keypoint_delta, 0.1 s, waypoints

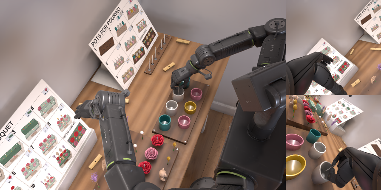R 112 1112 845, -10 99 -3, -96 -10 -27, 0, tips 14 28 90, 16 46 92, 5 36 61, -8 34 54, -18 33 49. L -191 861 539, 0 100 0, 83 0 -56, 81, tips 13 10 103, 18 -89 104, 3 -90 105, -11 -90 102, -24 -88 86. Base. Camera 1993, -3 81 59, 100 4 0

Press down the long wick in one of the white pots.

R505483501506501502493499498t500497500i499507500m500500501r500500501l501500500 L500500499 B500500500
